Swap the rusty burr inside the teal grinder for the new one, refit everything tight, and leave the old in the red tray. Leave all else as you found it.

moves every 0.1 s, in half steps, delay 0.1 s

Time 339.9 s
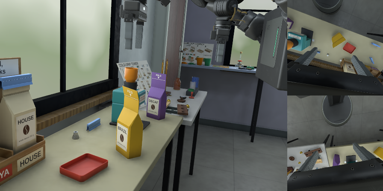C512 R580516529500600500478500402110e568439589 L493506454500600500479500402110e541429414

hold
B505500496
B518500487
B533499476
Re505492502 B542499469
L488508509 B542499471
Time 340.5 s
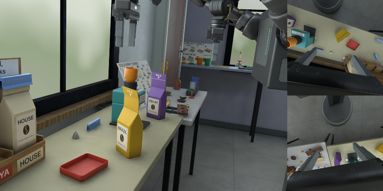C512 R574515533500600500474500404110e565439593 L483505463499600501474500403110e531429419

B531499479
B513500490
Re496508500 L519488489
hold
hold
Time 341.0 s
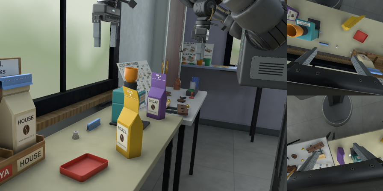C512 R564516541501600499469500405110e560438601 L469506476501600500469500405110e515428429

hold
hold
hold
L497502499
hold
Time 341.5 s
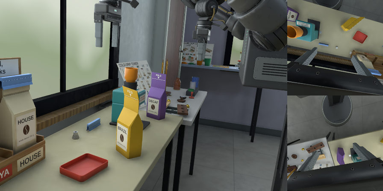C512 R564516541501600500469500405110e559440602 L470507475501600500469500405110e515429430

hold
hold
L497504508500516500470
L501504511500536500500
L508502518500566500500
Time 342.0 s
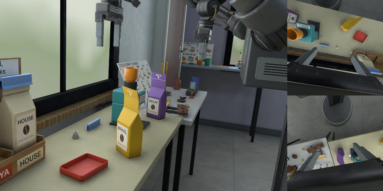C512 R565516540500600500469500405110e559439602 L471506475500600500463500407109e515429430

L514504526500592500500
L515506533500606500500e511484528
L511508534500612500500e505490526
L511508534500614500500e504494527
L513508534500614500500e497504523
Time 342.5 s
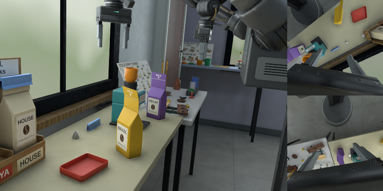C512 R565516540500600500469500405110e559439602 L474508482500600500406500465080e516426435

L512506532500614500500e497504523
L513506534500616500500e497506521
L513508534500616500500e500502524
L513508534500614500500e499504522
L513506534502614499500e500502524
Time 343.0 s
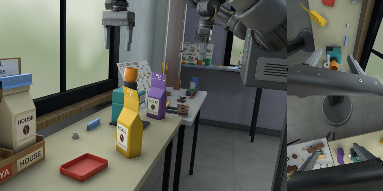C512 R565516540500600500469500405110e559440602 L477510491500600500419500558080e516427441

L513506534502614499500e498504525
L513508534500616500500e502502528
L513508534500616500500e501504526
L513508534500616500500
L511506534500614500500e503502525
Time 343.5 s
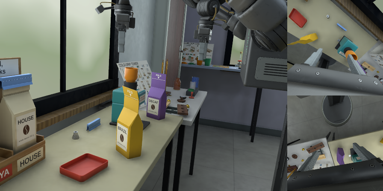C512 R565516540500600500469500405110e559440602 L480511498500600500494500600080e516428447

L512506532500614500500
L512508532502614499500e504502527
L512508532502614499500e505500526
L513508534500614500500e504504527
L514506535500616500500e507502530
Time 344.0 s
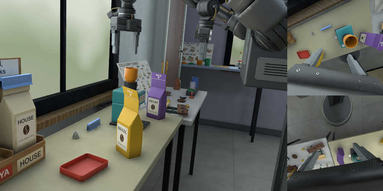C512 R565516540500600500469500405110e559440602 L483513507500600500585500553080e517428454

L513508534500616500500e509500529
L511506534502614499500e508500527
L513506534502616499500e509500529
L513508534500614500500e508504527
L512508532500614500500e509502529
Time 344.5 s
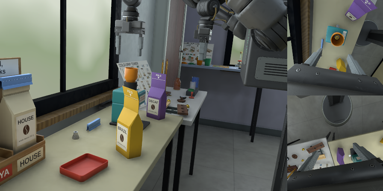C512 R565516540500600500469500405110e559439602 L486515516500600500591500458080e519428461

L512508532500612500500e508504527
L511506530500606500500
L509504524502584499500
L506502517502558499500
L503502507500530500500
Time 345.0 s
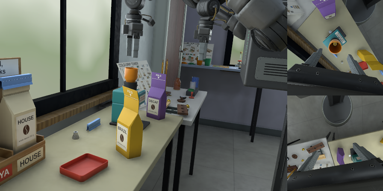C512 R565516540500600500469500405110e559440602 L489517523500600500528500404080e522428468

hold
L500500500
hold
hold
L500510500500508500500
L500524500500518500496
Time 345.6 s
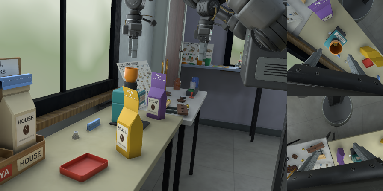C512 R565516540500600500469500405110e559440602 L489517524500600500519500402080e523428470

L501548497500534500500
L501566497500546500500
L499580498500536500500
L500584500
L500584500
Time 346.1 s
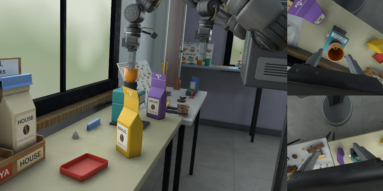C512 R565516540500600500469500405110e559440602 L489531523500600500492500400076e520433471

L500580500
L500562500
L500542500
L502520499
hold
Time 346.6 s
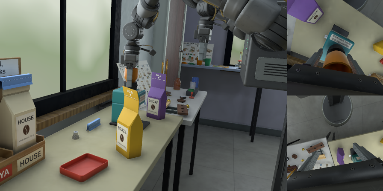C512 R565516540500600500469500405110e559440602 L489547523500600500492500400076e515443474

hold
hold
hold
L499500498500504500500
L498502496500508500460
L498502496500506500460
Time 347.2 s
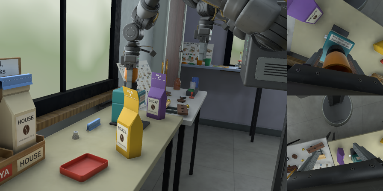C512 R565516540500600500469500405110e559440602 L489548523500600500491500400076e514444474

L499500498500502500460
L500500500500500500460
L500500500500500500490
L500500500500500500490
L500500500500492500490
L500500500500454500500
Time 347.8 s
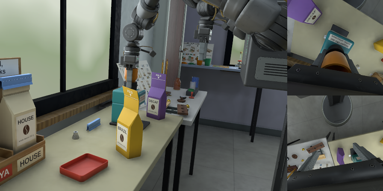C512 R565516540500600500469500405110e559440602 L489548523500600500489500401053e514444474

L500500500500412500500
L501498502500386500500e472536478
L501498502500380500500
L501498502500380500500
L501498502500378500500
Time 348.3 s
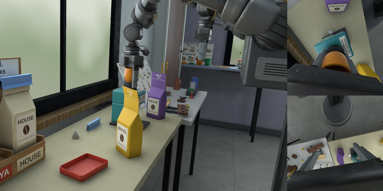C512 R565516540500600500469500405110e559439602 L489548523500600500564500423053e510449470

L501498502500378500500
L499498503500378500500
L499498503500380500500e490522493
L499496503500380500500
L499496503500378500500
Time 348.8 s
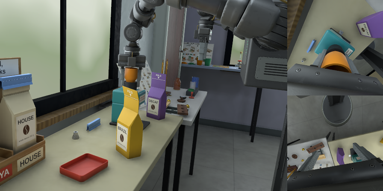C512 R565516540500600500469500405110e559439602 L489548523500600500599500517053e506456467

L499496503500378500500e495514498
L499496503500378500500e501498502
L498496501498378501500e503494503
L498496501498378501500e503494503
L498496501498378501500e504492505
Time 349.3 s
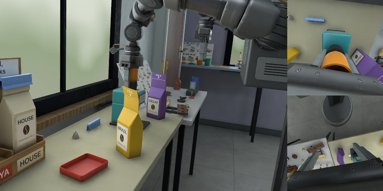C512 R565516540500600500469500405110e559439602 L489548523500600500535500594053e505459466

L498494501498378501500
L498494501498378501500e502496505
L498494501498378501500e502498504
L498494501497376499500e504492505
L497494499497378499500e504496505
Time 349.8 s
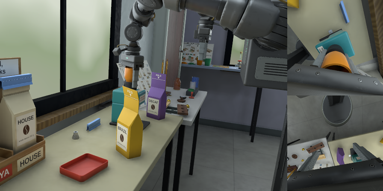C512 R565516540500600500469500405110e559439602 L489548523500600501436500577053e505459466

L497494499499378498500e504492505
L497494499499376498500e503494503
L497492499499378498500e502496504
L499492498499380498500e502496504
L500492500499380498500e502496504
